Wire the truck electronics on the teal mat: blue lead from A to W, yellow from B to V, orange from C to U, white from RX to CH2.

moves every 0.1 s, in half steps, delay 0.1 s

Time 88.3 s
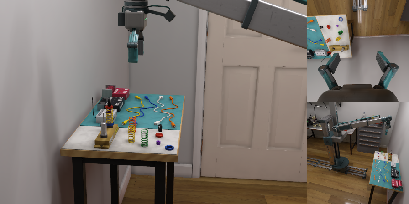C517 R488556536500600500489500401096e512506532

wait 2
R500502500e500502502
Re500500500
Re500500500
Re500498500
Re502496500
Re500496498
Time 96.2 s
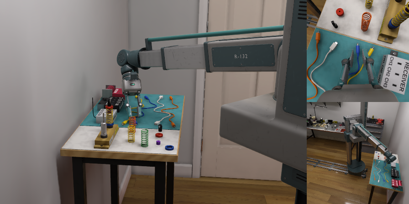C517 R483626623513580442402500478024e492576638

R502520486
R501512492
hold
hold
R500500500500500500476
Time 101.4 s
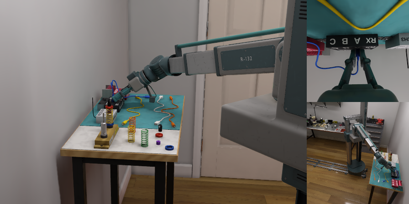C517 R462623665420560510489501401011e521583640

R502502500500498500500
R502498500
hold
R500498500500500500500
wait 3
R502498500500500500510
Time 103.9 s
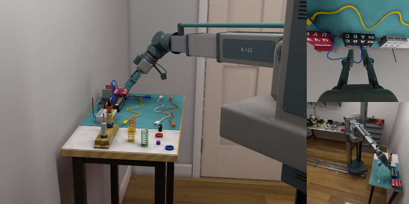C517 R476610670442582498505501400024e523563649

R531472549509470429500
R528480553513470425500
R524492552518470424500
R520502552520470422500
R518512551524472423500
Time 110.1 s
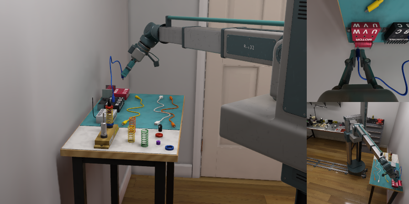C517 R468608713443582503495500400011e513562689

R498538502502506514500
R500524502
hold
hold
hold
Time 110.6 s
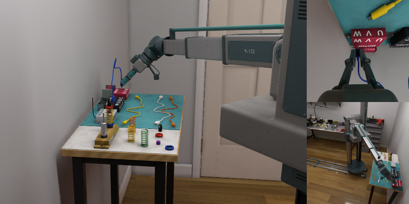C517 R468618714432573507490500401011e517573688

hold
R500504498
R500508498500500502500
R500510498
R500510500
R500514500500502498500
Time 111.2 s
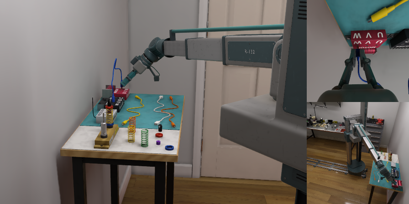C517 R468619714432573507490500401011e518574688

R498520500499502496500
R498526500499500494500
R498532500
R498536500499500494500
R498538500499500492500
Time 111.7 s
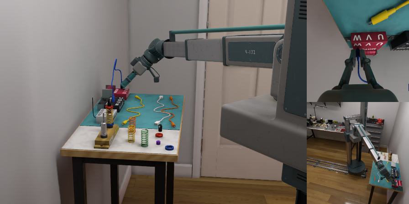C517 R468621714432573508489500401011e517576688

R498538500
R498536500497498491500
R498526500497498495500
R500514500498498498500
R500508500498498500500
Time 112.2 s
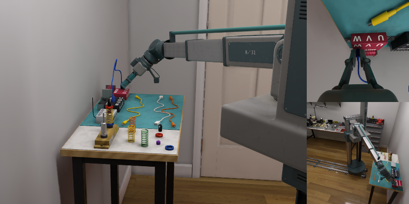C517 R468622714432573508489500401011e517577688

R500504500
R500502500498500500500
hold
hold
R500502500500500500500
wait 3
R500506500500500498500
R498510500501500496500
R498522500499500492500
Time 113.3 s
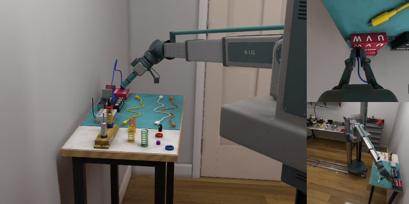C517 R468622714432573507489500401011e518577688

R496534499500500490500
R498536500
R498534500
R498524500499498496500
R500512500498498498500
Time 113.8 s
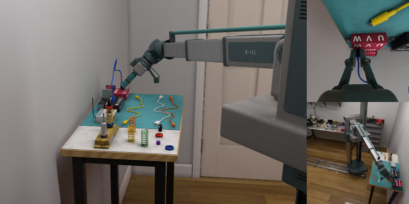C517 R468622714432573508489501401011e517577687

R500506500498498500500
R500502500498500500500
hold
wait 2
R498508500498500498500
R498516500499500494500
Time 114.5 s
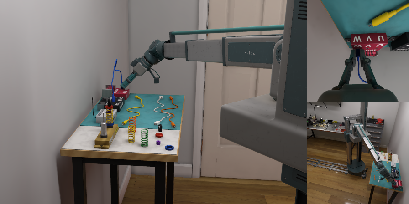C517 R468622714432573508489500401011e518577687

R498526500499500492500
R498534500500500490500
R498538500
R498540500
hold
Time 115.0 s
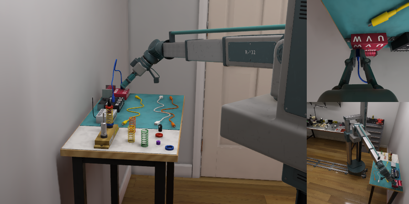C517 R468622714433574509489501401011e517577687

R498534502
R498522500497498495500
R500508500498498500500
R500502500
R500498500500498502500
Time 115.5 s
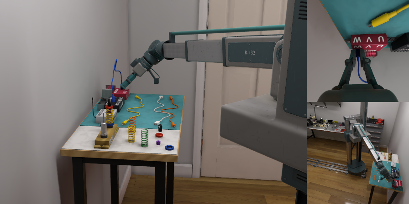C517 R468622714432573508489501401011e517577687

hold
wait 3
R500498500500500500510
R500498500500500500507
hold
hold
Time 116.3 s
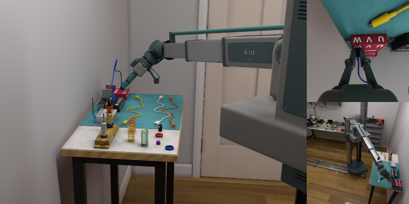C517 R468622714432573507489500401011e517577687

hold
hold
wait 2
R504496499
R510490500
R519480497
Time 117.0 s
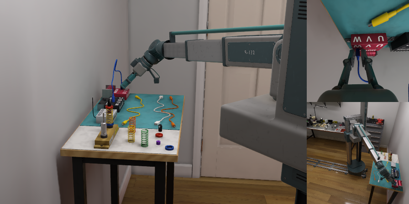C517 R468622714432573507490500401018e517577687

R527472496500502500500
R530466486499510492500
R530462474498520484500
R527460456494534473500
R525460443489544464506
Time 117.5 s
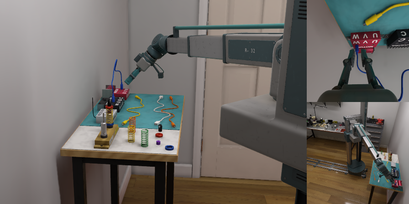C517 R473616711437577511483500401018e521570684

R523462431484554457500
R518464420481560453500
R516468409475564452500
R513470401469568451500
R512476395463570454500
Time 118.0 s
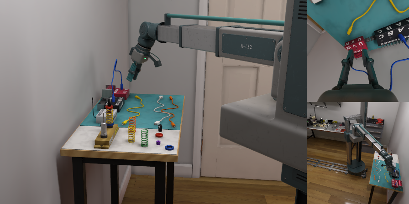C517 R477608695470593518446499416024e510555665

R509480390458570455500
R507488386453568461500
R506496384451568464500
R504506383446568470500
R502516383443568475500
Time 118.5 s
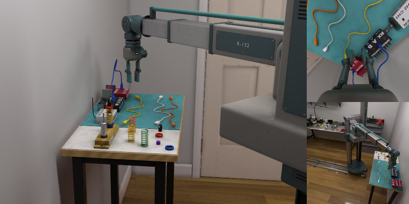C517 R479605675500600499415499447024e495548656

R501524385440568483500
R501530387439568489500
R500534391438568495500
R500538397439566499500
R496540404443560503500
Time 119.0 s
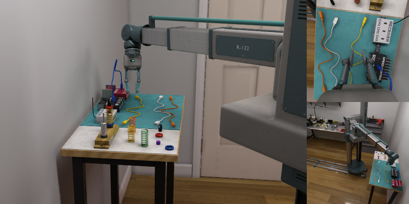C517 R480610649500589455400499499024e494557655

R497542415448554508500
R495540426458546510500
R494538436466538509500
R491534450479524507500
R491530464489514504500
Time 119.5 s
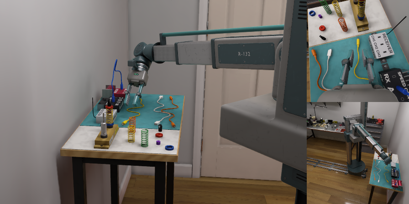C517 R479619633476570433406500533024e506573652

R491522476
R493516483
R496510489
hold
hold
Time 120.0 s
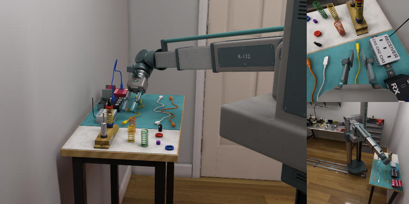C517 R478623628473568432407500537024e508579647

hold
R497506493500498500500
R494514487
R491522478500496500500
R488528474500496500500
R488530472
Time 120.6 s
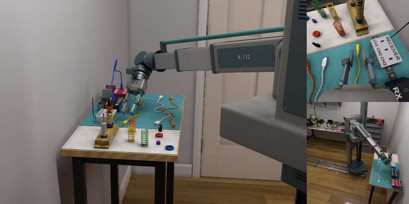C517 R477625626473568432407500536024e507581646

R490528474500498500500
R491522478
R494516485
R495510491
hold
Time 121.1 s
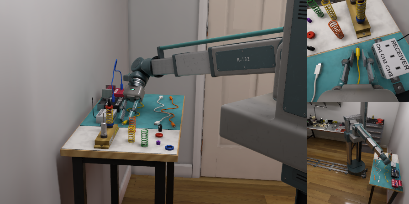C517 R475630621474568431406500535024e504585642

hold
R500500500500500500476
hold
hold
hold
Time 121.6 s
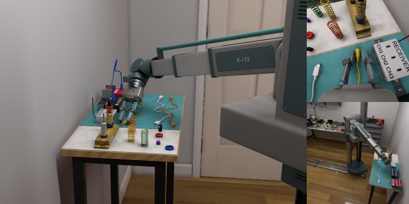C517 R474630621474568431406500535015e504586641

hold
hold
hold
hold
R500492500502500498500
R500484500507500497500
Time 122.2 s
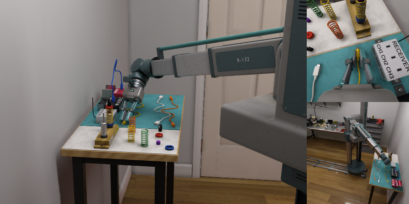C517 R474630621474568431406500535010e504586641

R505464507511498496500
R510442516515498496500
R516420529519494495500
R523402538521492493500
R529386549524490491500
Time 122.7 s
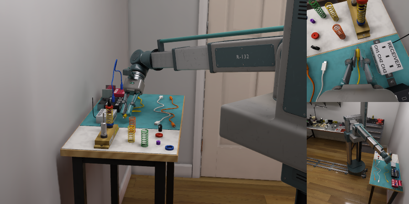C517 R475624622477573436406500534010e504576640

R534376558526490492500
R540368567529486492500
R545366574532484491500
R550366581534482491500
R556370585534480491500
